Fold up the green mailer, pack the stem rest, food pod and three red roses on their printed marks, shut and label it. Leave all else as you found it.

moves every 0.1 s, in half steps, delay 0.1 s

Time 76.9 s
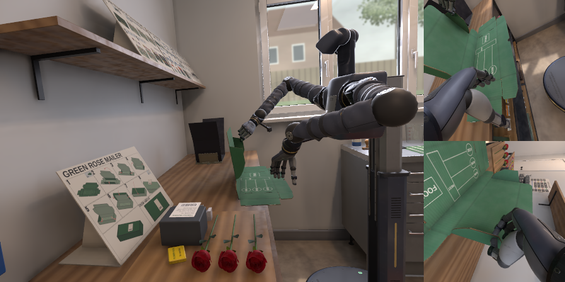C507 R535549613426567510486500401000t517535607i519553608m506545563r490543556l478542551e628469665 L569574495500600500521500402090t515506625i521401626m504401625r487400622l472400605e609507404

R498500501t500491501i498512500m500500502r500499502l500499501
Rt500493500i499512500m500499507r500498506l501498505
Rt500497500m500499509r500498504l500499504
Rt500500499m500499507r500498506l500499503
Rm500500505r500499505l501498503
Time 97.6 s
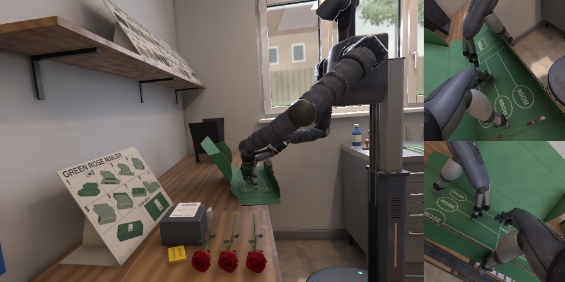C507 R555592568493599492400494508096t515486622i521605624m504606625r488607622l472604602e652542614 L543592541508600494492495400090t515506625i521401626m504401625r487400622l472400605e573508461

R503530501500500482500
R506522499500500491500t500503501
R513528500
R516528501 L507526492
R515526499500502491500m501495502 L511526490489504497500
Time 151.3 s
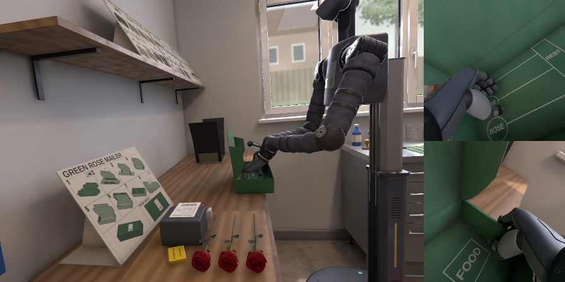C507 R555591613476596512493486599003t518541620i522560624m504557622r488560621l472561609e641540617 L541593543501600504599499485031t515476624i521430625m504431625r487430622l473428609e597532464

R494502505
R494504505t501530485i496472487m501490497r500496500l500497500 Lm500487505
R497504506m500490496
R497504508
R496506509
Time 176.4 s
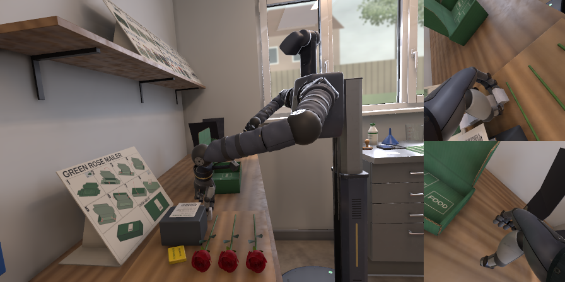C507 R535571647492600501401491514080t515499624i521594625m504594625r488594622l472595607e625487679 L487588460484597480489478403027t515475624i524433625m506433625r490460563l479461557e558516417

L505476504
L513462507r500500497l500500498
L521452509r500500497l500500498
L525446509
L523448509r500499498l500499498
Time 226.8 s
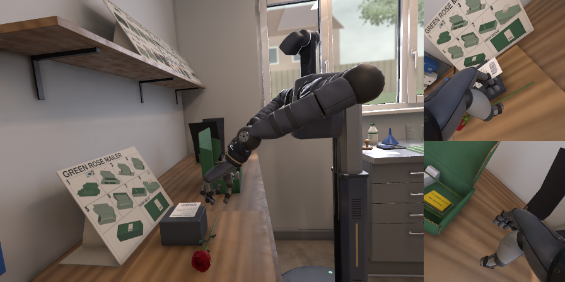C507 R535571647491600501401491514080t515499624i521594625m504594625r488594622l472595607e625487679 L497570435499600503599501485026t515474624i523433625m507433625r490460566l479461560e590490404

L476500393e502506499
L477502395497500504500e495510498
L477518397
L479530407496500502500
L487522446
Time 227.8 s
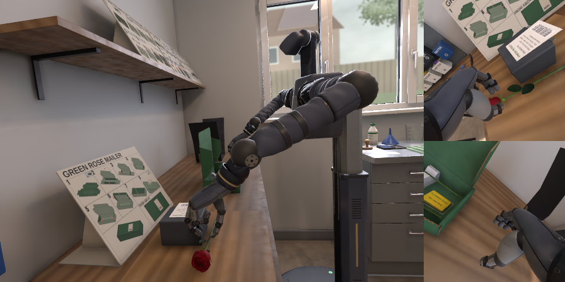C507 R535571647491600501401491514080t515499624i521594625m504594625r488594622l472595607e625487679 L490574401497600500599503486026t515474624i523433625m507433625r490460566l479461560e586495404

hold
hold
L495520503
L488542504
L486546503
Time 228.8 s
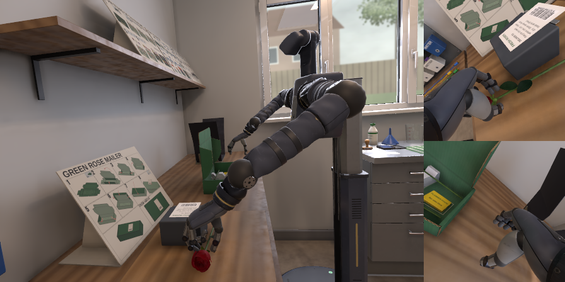C507 R535571647492600501401491514080t515499624i521594625m504594625r488594622l472595607e625487679 L487587401497600500599503486026t515474624i523433625m507433625r490460566l479461560e579500406

hold
Lt500497500i500503500m500504500
Lt500496500i500504500m500505500
Li500504500m500505500
Lt500497500i500504500m500505500
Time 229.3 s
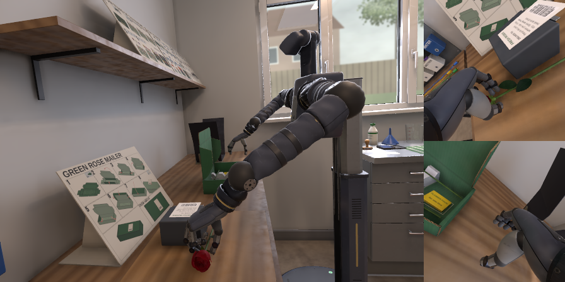C507 R535571647492600501401491514080t515499624i521594625m504594625r488594622l472595607e625487679 L487588401497600500599503486019t515471624i523436625m507437625r490460566l479461560e579500406

Lt500497500i500504500m500505500
Li500504500m500505500
Lt500497501i500505500m500506500
Lt500497501i500505500m500506500
Lt500496500i500505500m500506500
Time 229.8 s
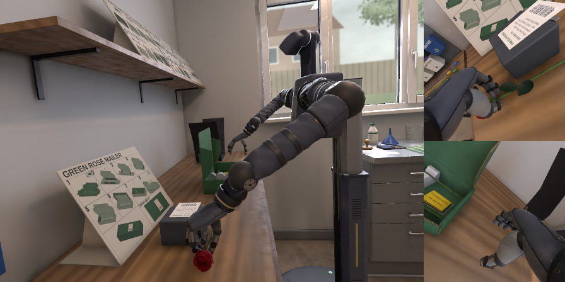C507 R535571647492600501401491514080t515499624i521594625m504594625r488594622l472595607e625487679 L487588401497600500599503486009t515467625i524443625m507445626r490460566l479461560e579500406

Lt500499499i500505500m499501499
Lt500500499i500505500
Lt500492498i500502499m499504498r500500499
Lt501485496i499503498m500508497r500500497l500500497
Ll501500497
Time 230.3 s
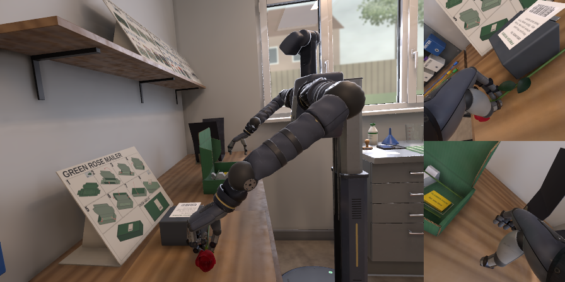C507 R535571646492600501401491514080t515499624i521594625m504594625r488594622l472595607e625487679 L487588401497600500599503486003t515465624i524447625m506447625r490460565l479461559e579500406

L501498502i499504498r500500497
L498486501t501489497i499506498r500500497l501499497
L502472499
L517458498t502489497r500500497
L529446496i498505498r500500497l500500498
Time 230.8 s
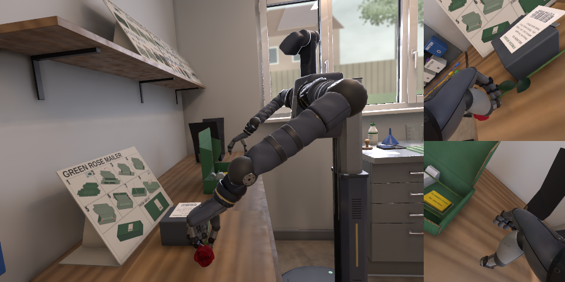C507 R535572646492600501401492514080t515499624i521594625m504594625r488594622l472595607e625487679 L488582401497600500599503486002t515464624i524447625m507448625r491460561l479460555e583497405

L536438495
L534440496r499499497l500500498
L521464498
L504488500l500499498
Lm499506497r500499499
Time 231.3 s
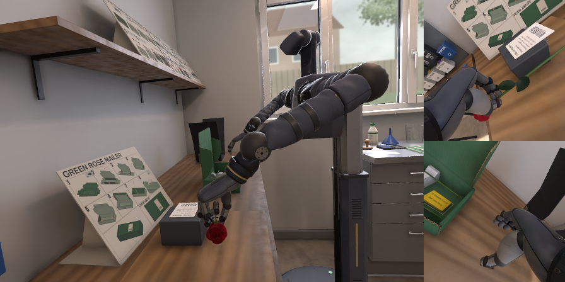C507 R535571647491600501401491514080t515499624i521594625m504594625r488594622l472595607e625487679 L495571400497600500599503486001t515463624i523446625m507448625r490459557l479460552e592491404

Lr500499499l500499499
L501500506r500499499
L508498545501502502500r500499499
L513498586502504504500
L514498604503504505500
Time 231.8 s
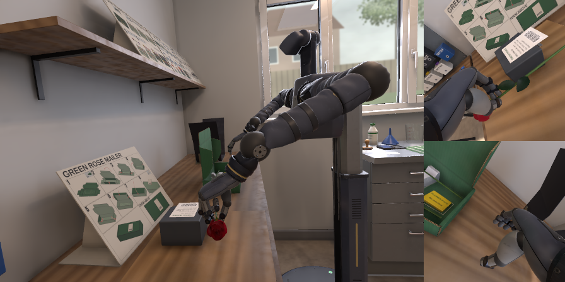C507 R535571646492600501401491514080t515499624i521594625m504594625r488594622l472595607e625487679 L496571410496600501599505485001t515463624i523446625m507449625r490458556l478459551e593489404

L514498605503504505500t502488495i499506497m498507496
L514498605502506504500t502486495i499507497m498508496
L514498604502504504500t502484494m499509495
L514498604502504504500m500508496
L514498605505504504500
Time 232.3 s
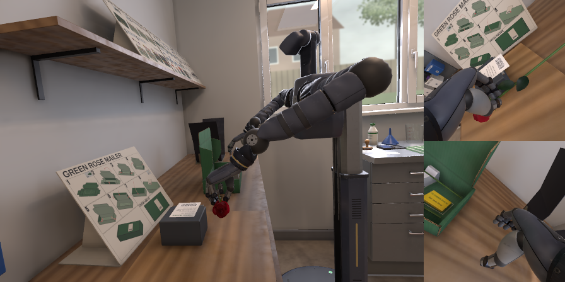C507 R535571646492600501401492514080t515499624i521594625m504594625r488594622l472595607e625487679 L500570439492600503598509480001t515463624i523446625m507449625r490458556l478459551e593489404

L514498605505504504500t502487496i499506498m499507497
L514500604502504504500t501490497i499505498m499506497
L514500604502504504500t501488496i499506498m499507496
L514498604502504504500t502486495m499508495
L514498604502504504500t501487496m499507496
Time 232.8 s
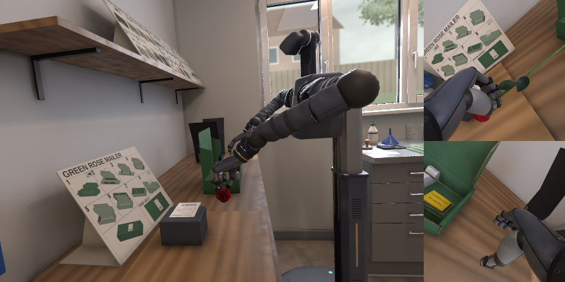C507 R535571646492600501401491514080t515499624i521594625m504594625r488594622l472595607e625487679 L503570468488599505596513477001t516464624i524447625m507449625r490458556l478459551e584496405

L514498605502506504500t501488496i499505498
L514498605503506505500t501489497m498506497e433544524
L514500604e425546530
L514500604502504504500t501488496e420552542
L516500604t502488496i499504498m500505497
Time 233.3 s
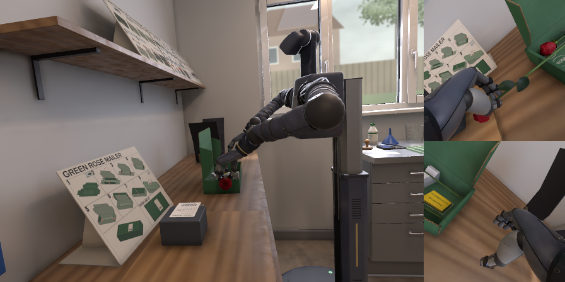C507 R535572646492600501401492514080t515499624i521594625m504594625r488594622l472595607e625487679 L507569500484598508595518473001t515464624i524447625m506449625r490458556l478459551e565509412

L516498604501502502500
L516500604501502502500t502489496
L516502604501502502500e422558584
L516500604501502502500e428552594
L516498604501502502500e436548601
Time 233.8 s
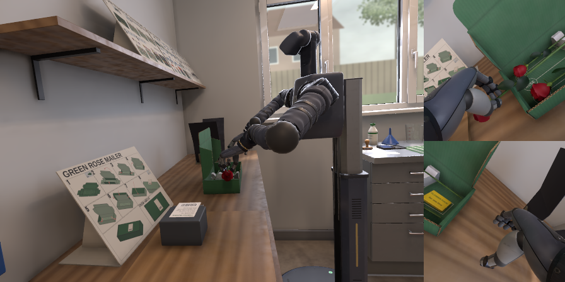C507 R535571647492600501401492514080t515499624i521594625m504594625r488594622l472595607e625487679 L511569527483598509594519471001t516464624i524446625m506449624r490458556l478459551e543526434

L513500602501502502500e445542606
L491500599e452530602
L470502593501502502500e462518592
L465520566t501489497i499505498m499507497e481514562
L471538535t501487496i499506498m499508496e496516531
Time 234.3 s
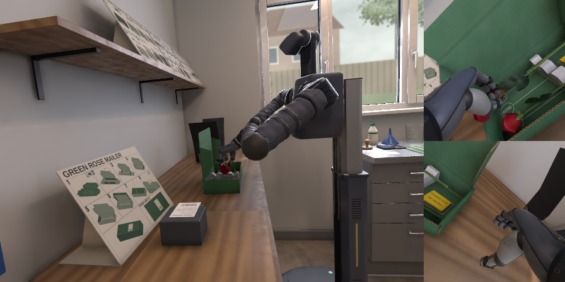C507 R535572647492600501401491514080t515499624i521594625m504594625r488594622l472595607e625487679 L507571552482598509593520470001t516464624i524446625m506449624r490458556l478459551e531534459

L484530513t501485495i498507498
Lt502484495
Lt501487496i499506498m499507496
Lt501490497i499505498m499506497
L499504498
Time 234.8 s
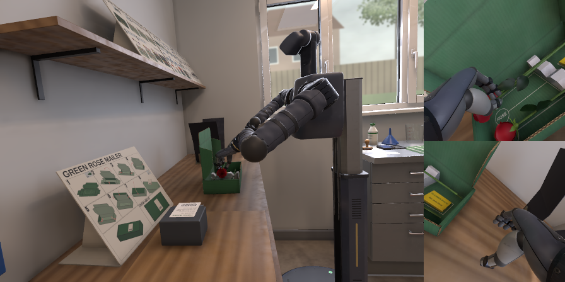C507 R535571647492600501401491514080t515499624i521594625m504594625r488594622l472595607e625487679 L505575554481598510593521470001t515464624i524446625m506449625r490458556l478459551e532535460

L497520499500504500500i499504498
L496536497500508500500
L496540497500506500500
L497536499
L498530501
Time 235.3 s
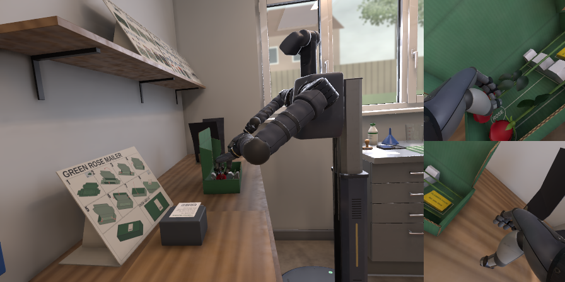C507 R535571646492600501401491514080t515499624i521594625m504594625r488594622l472595607e625487679 L504583554482598510592521467002t515464624i523446625m506450625r490458556l478459551e534538459

L500528500e504506503
L501522502
L498516501t500492498i500504499m500504498
Lt500497499i500501499m500502499
L502502499t500501500i500499500m500499500
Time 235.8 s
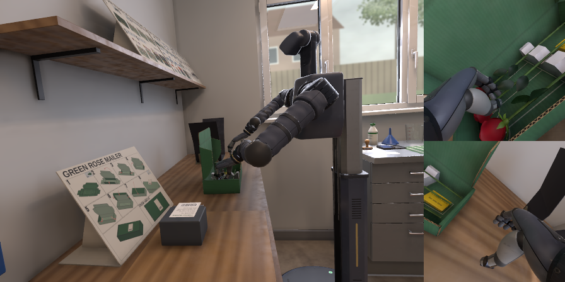C507 R535571647492600501401491514080t515499624i521594625m504594625r488594622l472595607e625487679 L504589554482598510592521467002t515465625i524446625m506449625r490458556l478459551e535539459

Lt500502500i500497500m500498500
Lt500503500i500496500m500497500
Lt500504500i500495500m500496500
Li500494500m500491500r500500503l500500503
Lr500501504l500501503
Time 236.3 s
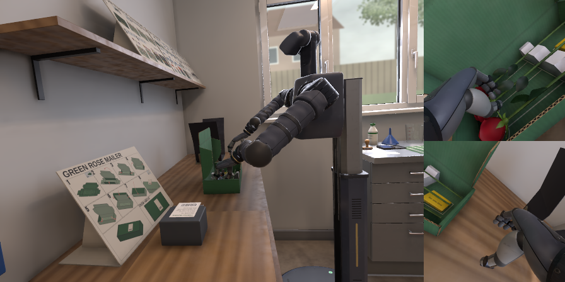C507 R535571647492600501401491514080t515499624i521594625m504594625r488594622l472595607e625487679 L504589554482598510592521467013t515469625i524440625m506444625r490458557l478459551e535540459

Lm500494501r500502507l501502506
Lr500501504
Lr500500504l500500503
Lm500499500r500500502l500500502
Lr500500502l500500502
Lt500499500r500500502
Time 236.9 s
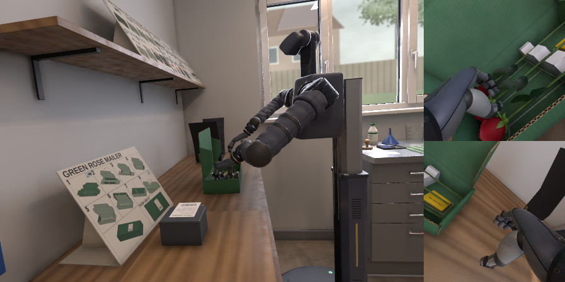C507 R535571647492600501401491514080t515499624i521594625m504594625r488594622l472595607e625487679 L504589554482598510592521467017t515469625i524438625m506437626r490459566l479461559e535540459

Lr500500502
R498498501t500496500i500505500m500504500r500505500l500504498 Lr500501501
R485484506500500504500t500489499i500512499m500512500r500512500l500508496 L500492500
R469472510503500510500l500508496 L500484500
R461466511504500512500l500507496 L500482500
R461466511502500512500 L500480500
R459460508501500511500t500499500 L502474499
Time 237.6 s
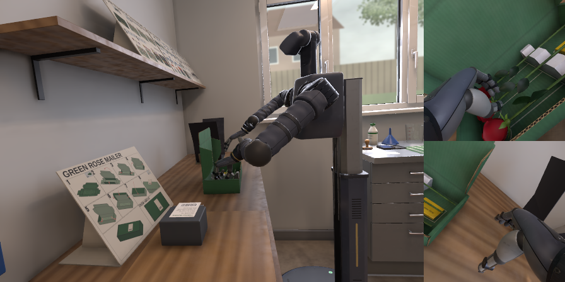C507 R527564649483599502402483514096t515489623i521605625m504606625r487606622l472603603e624489679 L504585554482598510592521467017t515469625i524438625m506437626r490460566l479460559e534538459

R456452503502500508500 L508468498
R449436488501502506500 L519452497e488480499
R445422477 L526438493499502498500
R452422469500500500500 L525448483495508491500
R460430462 L521468471491514482500
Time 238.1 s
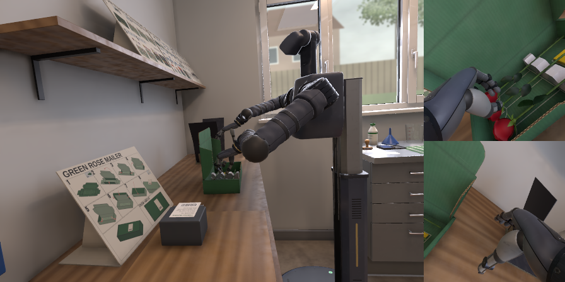C507 R513546645479598503403479514096t515488623i521605625m504606625r488606622l473602603e618501680 L510572552485598510592518464017t515469625i524438625m506437626r490460566l479460559e532533457

R467438459 L518482461488518477500
R471442457 L516488458488520472500t500504500i500496501m500496500
R473448458 L514492457489522474500t500513500i500487501m500488500
R475456461 L511494456492526480500t500520500i500480501m500480500
R483474464 L504496453498530492500t500523500i500478500m500478500
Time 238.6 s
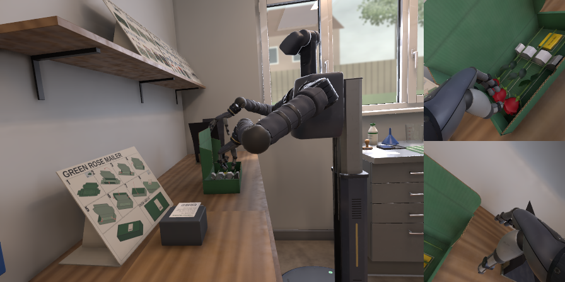C507 R506532635479598503403479514096t515488623i521605625m504606625r488606622l473602603e600515676 L514569541506600500585495447032t515476625i524430626m506430626r490460566l479460559e533523445

R492490463 L499498451504534503500
R496496462 L496498450505536509500e541468431
R496494462 L496498450506536511500
R494496463 L495498451507536510500
R494498463 L496502453506536508500
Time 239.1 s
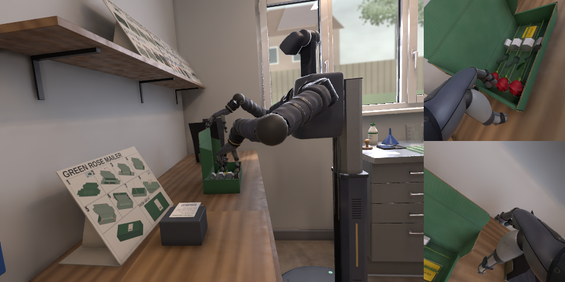C507 R503529625479598503403479514096t515488623i521605625m504606625r488606622l473602603e589519672 L514568528502600502563500422070t515496625i524411626m506411626r490460566l479460559e545515427

R495498460 L492502455508536507500
R494498458 L490504460511536508500
R493498452 L483508473513536507500
R492500446 L477510483514534506500
R490502442e448508469 L473512487516534505500
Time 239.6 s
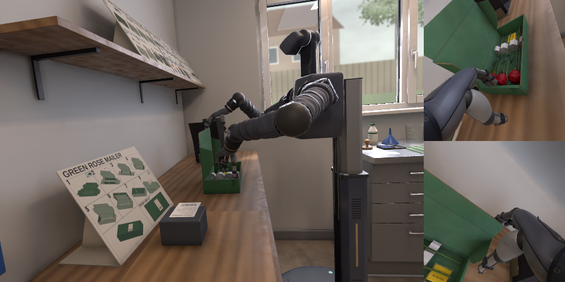C507 R502529612479598503403479514096t515488623i521605625m504606625r488606622l473602603e577524665 L511569518497599512533513406070t515496625i524411626m506411626r490460566l479460559e553510419

R491500439 L475514491516534505500
R490498429 L479514495522528504500
R488500416 L486520498529518503500
R487500405 L489526501534510505500
R487500398 L491528505537506506500
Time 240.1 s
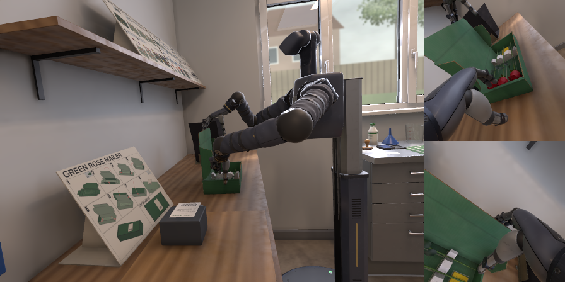C507 R499529592479598503403479514096t515488623i521605625m504606625r488606622l473602603e559526650 L505574517498594534509534406070t515496625i524411626m506411626r490460566l479460559e555519420

R486500396 L492530506539504505500
R488500404e444494423 L492528506536504504500
R494500442 L496516505522502502500
R498500483 L499504503
hold
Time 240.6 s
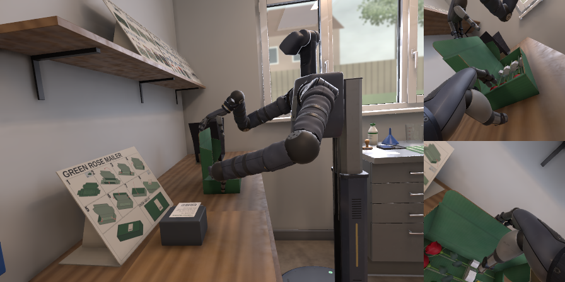C507 R496529570480598504403479514096t515488623i521605625m504606625r488606622l473602603e547525634 L503580519496581559505559419070t515496625i524411626m506411626r490460566l479460559e559531423

hold
hold
hold
R499500498
L500500500
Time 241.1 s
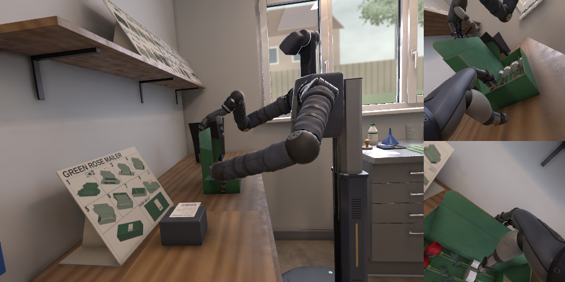C507 R496529570479598503403479514096t515488623i521605625m504606625r488606622l473602603e547526634 L503580519496581559505559419070t515496625i524411626m506411626r490460566l479460559e559531423

R500500500 L500500500
hold
hold
L500512504e504518507
L500522509e507530514
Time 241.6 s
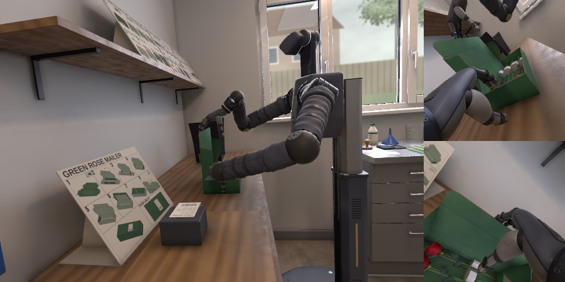C507 R496529570479598503403479514096t515488623i521605625m504606625r488606622l473602603e547526634 L503581520496581558505559419070t515496625i524411626m506411626r490460566l479460559e560532424

R507500501499500498500 L502522508
R515502499 L502518504
R522504495499500498500 L501512502
R529506494e500494504 L500510500500500500500m500501500
R537512494500500496500e498474517
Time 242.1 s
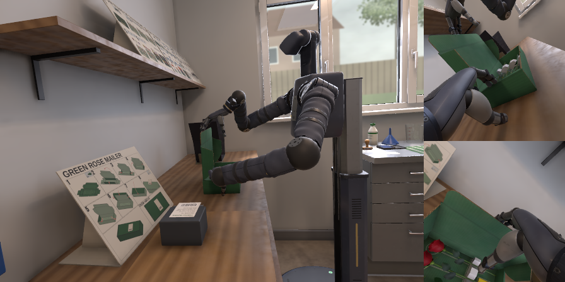C507 R500529569480598502403480514096t515488623i521605624m504606625r488606622l473602603e548526635 L503584521496581559505559420072t515496625i524410626m506409625r490460566l479460559e560536426

R546518494500500491500i500501500e497468520 Li500501500
R553526493499500489500i500501500e499472519 Lm500503500
R557534493498500488500e500472518 Li500502500
R561542491498500483500e499472516 Lm500504501
R561550491497500481500i501499500e499470512
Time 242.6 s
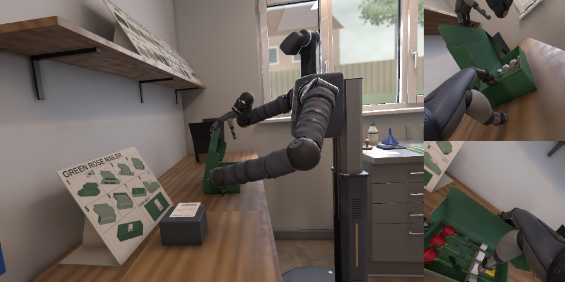C507 R514536567489599502402488514096t515488623i521606624m504606625r488606622l473602603e547517640 L503584521496580560505560420072t515496625i524410625m506409625r490460566l479460559e560536426

R556562491496500479500e501472515 Li499503500
R548570493497500477500e501474515 Lm500505500
R534566496496500479500e504486512 L499504498495500498500
R521554498498500483500e506504511 L499498494492500497500
R515540499498500488500i500502499 L494482485486500498500i500502500m500505500
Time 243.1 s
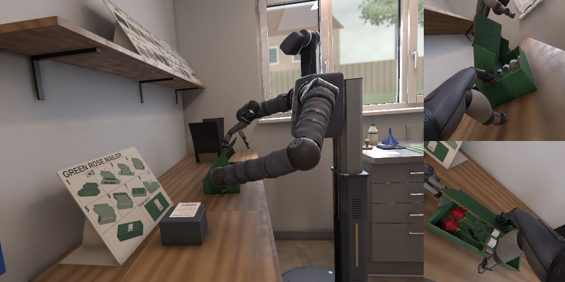C507 R528553565506600499401506515096t515488623i522604625m504607625r488606622l473602603e548513643 L503584521497581559505559419072t515496625i523411625m507409625r490460566l479460559e560535425

R510528497499500489500 L485468481479500499500m500505500
R510522497i500504499 L463464485472500499500i501499500m499500500
R509520500499500494500 L439470491465500498500m500497500
R507518501i500505498m501499500 L424474497463500499500e433456531
R504518500497498495500 L422478502464500496500i500499500e427460545
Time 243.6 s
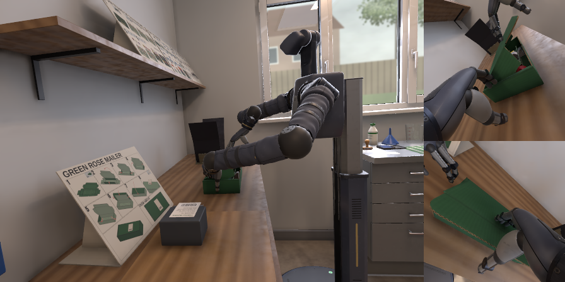C507 R531560565514599498402514515096t515488623i521605624m504607625r488606622l473602603e549516643 L490576516498594534506534406070t515496625i524411625m506411625r490460566l479460559e549523427

R504512498i500501499 L423484520464502492500e420468567
R502504499501500497500i500501500 L422490541465504489500e411474594
L420496553467506488500e414474615
L427498559469508489500
Rm500498501 L458500576480512492500
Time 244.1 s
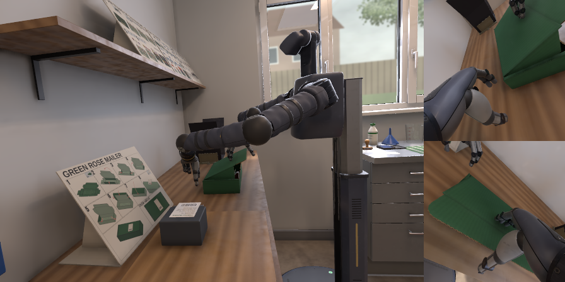C507 R532562565515599498402515515096t515488623i521606624m504607625r488606622l473603603e549517643 L471574524508600505504505400071t515496625i524411625m506411625r490460566l479460559e526516455

L492504592494516497500
L513510599500516500500
L522512599501512502500
L527516599e494504562
Rm500498500 L530516600e497502558
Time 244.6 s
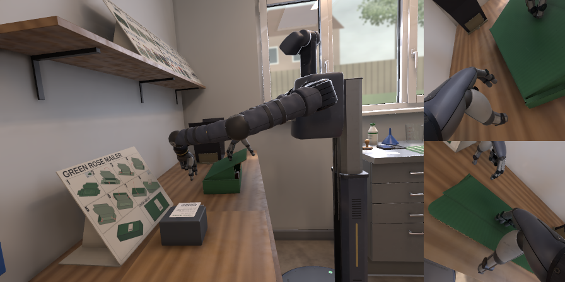C507 R532561565515599498402515514096t515488623i521606624m504607625r488606622l473603603e549517643 L472577552511599498491499400071t515496625i524411625m506411625r490460566l479460559e520517478

L533514598e499508559
Rm500498500 L533514589e502510555
L521510552
L507504517
hold
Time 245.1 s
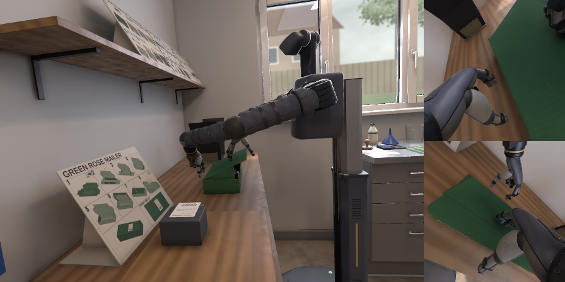C507 R532561565515599498402515514096t515488623i521606624m504606625r488606622l473603603e549517643 L478580570511599498491499400071t515496625i524411625m506411625r490460566l479460559e520519490

hold
R498506517m500498501 L511502512
R495510534 L520504526
R495512541 L524504533
R491510539 L525504530
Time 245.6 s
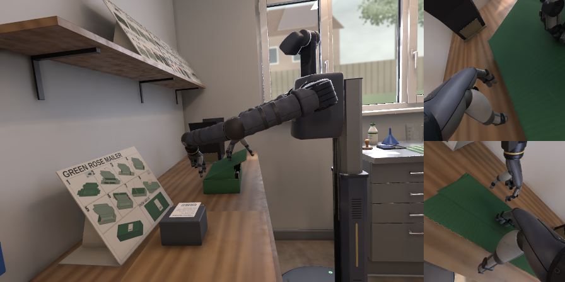C507 R531563569515599498402515514096t515488623i521606624m504606625r488606622l473603603e553517649 L480581573511599499492500400071t515496625i524411625m506411625r490460566l479460559e520519491

R489510526499500498500 L519504519
R487508514 L513502507
R485508506 L507500501
R483508502m499500500 L504500498
R483508502
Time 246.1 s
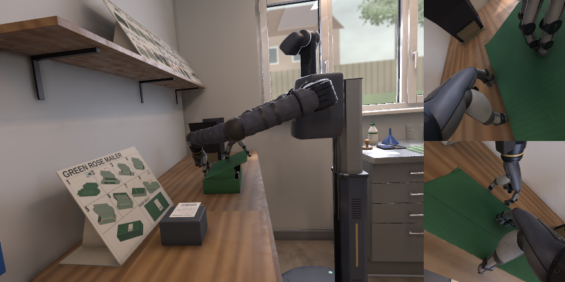C507 R528565574516599498402516514096t515485622i521606624m504605626r488606622l473603603e557517652 L484581577510599499492499400071t515496625i524410625m506411625r490460566l479460559e521520491

R483508502
R486506503t501508503m500501500
Rt501511504
Rt501514505m500501500 Li502501500
Rt500515505m500501500
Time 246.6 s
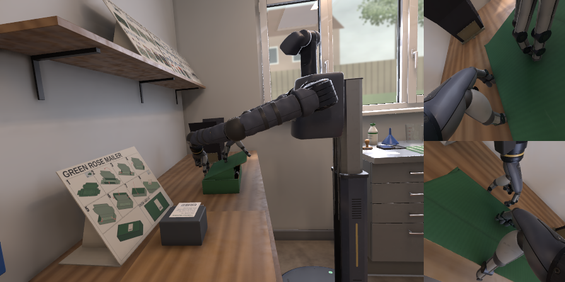C507 R526565574516599498402516514096t515480620i521606624m504606625r488606622l472603603e557517652 L484581577510599499492499400071t514496625i522410625m506411625r490460566l479460559e521520491

R492504502501500502500t500517505 Lt501500499
R488504502503500514500t500518505e499498498
R481502503503500528500t500518506e502500499 Li503501501
R477502503502502530500t499519506 Lt502500500
R473506505503502528500t499521506 Lt504500501i504502501
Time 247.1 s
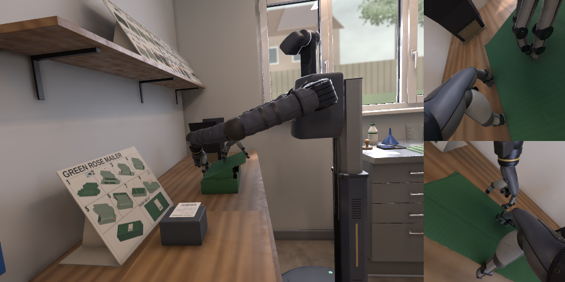C507 R524566574501600500401501514096t516476618i521606624m504607625r488606622l472603603e557517652 L483581576510600499493500400070t512495624i521410626m506411625r490460566l479460559e521520491

R470508507505500522500t500528509
R466510509503502519500t500534511 Lt506501501i505503500
R462514509503502514500t500538512 Lt507501500
R460516510501502511500t500544513 Lt509502500
R462516509501504511500t500549514 Lt507497501i506501501m500502500
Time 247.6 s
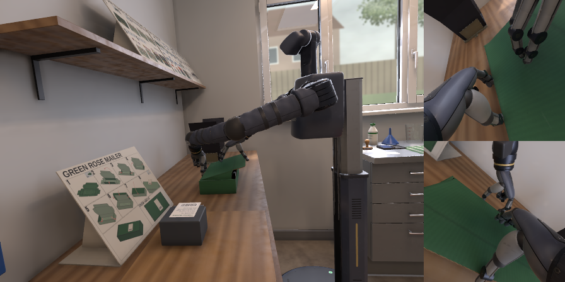C507 R520569575491600501401491512096t516469614i521606624m504607625r488606622l472603603e558520652 L481581576508600499495499400070t508494624i518409625m506411625r490460566l479460559e520519491

R464512510503504514500t499549514 Lt507493501i506504501m500504500r500499498l500500498
R488500506504504525500 Lt508493501r500500497
R511490503505504536500t498549514e502516495 L531504507t510492501m501505500r500500497l501500497
R527486499505502540500e501522488 Lr500500497
R535484498506502542500t498542510e500532482 Lt510495501m502503500r500500497l501499498
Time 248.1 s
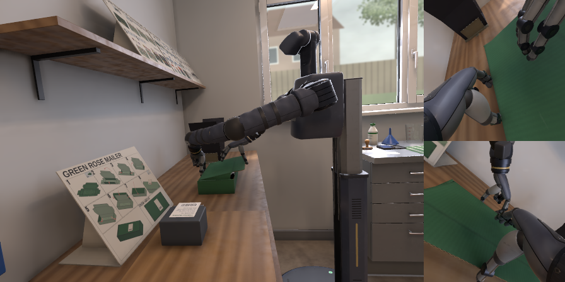C507 R525567574468595505406468513096t514484621i521606624m504607625r488606622l472603603e558524650 L482581576509600499495499400065t507490624i517407625m505414625r490460562l479460556e520519491

R538484496505502540500e497534477 Lt509498501i507505501m502500500r500500497l500500498
R537486497505502536500t500529505e503540476 Lt507500501l500500498
R521492498503500523500t501517502e506528486 Lt506502500i505504500m500498500r500499499l500500499
Rt501503500 Lt504502500
Rt502480497i500499500 Lt501505500m500497500r500500504l500501503
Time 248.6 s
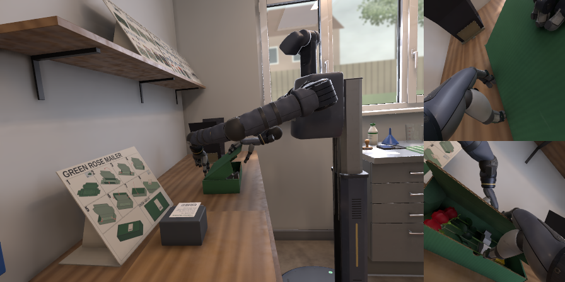C507 R531565574449586507415449512078t513514627i521607624m504607625r488606622l472603603e559531646 L485581577510599499492499400065t515491625i523411626m506413625r490459560l479460554e521520491

Rt502476496 Li501500500
R501498497t501479496i500501500m500501500r500502499l499502499 L496498493t500503500r500501504
R496492493498500492500t500487496i500503498m500502498r500504498l500503498 L479490459l500500502
R490486489498500483500 L459482422r500500502e495486451
R487484484499500480500i500502499l500504498 L450478404l500500502e495482444
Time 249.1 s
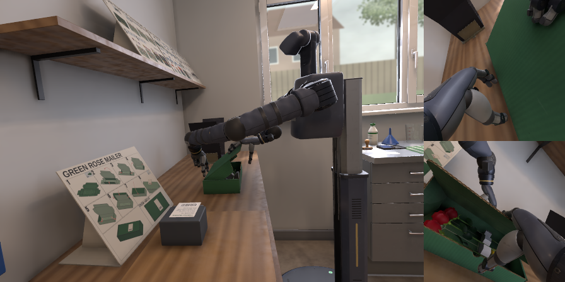C507 R530563573455589506412454512096t515487622i521608623m504609624r487609620l473605602e558530646 L480579568510599499492499400070t515495625i524411625m506411625r491460565l478461558e520519485

R487482484498500479500t500498499i500501500l499503498 L451480402500498500500e496488450
R491478487497500477500 L459484400500494500500e503490437
R495476487495502473500 L469486399500490500500e506492429
R498476488496500471500 L477486395497490499500e513488426
R497474486496500471500t500503502i500497502m500497502r500497502l500497502 L481488395500490500500
